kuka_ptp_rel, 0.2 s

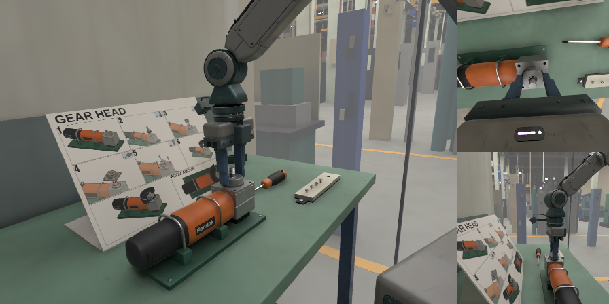R joints -23 27 9 105 -6 48 15, 486 244 110, 0 0 -100, 34 -94 0, 43. Torso joints 519. Base. Camera -12 522 313, 85 -46 -25, -49 -87 -6

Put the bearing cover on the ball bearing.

PTP_REL {A1 -0.05, A2 -0.01, A3 -0.02, A4 0.05, A5 -0.05, A6 -0.11, A7 0.07}
GRIP(54.2)
